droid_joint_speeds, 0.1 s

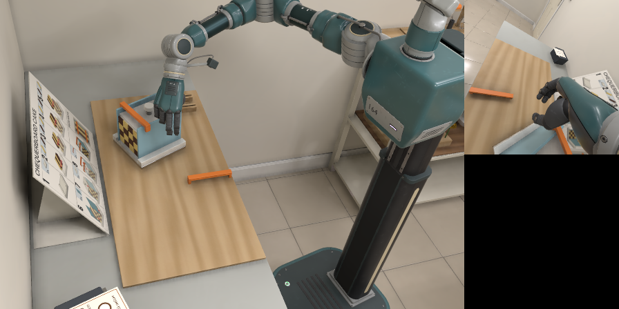R joints 74 77 -84 91 115 -55 -52, 509 -345 185, -1 -1 -100, 57 82 -1, 30, tips 15 24 125, 24 69 125, 7 69 125, -10 40 66, -21 39 59. Torso joints 761. Base. Camera 975 659 1128, -41 -61 -68, -87 48 10

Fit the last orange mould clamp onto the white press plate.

[-0.21, -0.09, -0.02, 0.25, 0.04, 0.02, -0.46, 0.68, 0.000, 0.000, 0.000, 0.000, 0.000, 0.000, 0.000, 0.000, 0.000, 0.000, 0.000, 0.000, 0.000, 0.000, 0.000, 0.000, 0.000, 0.000, 0.00]
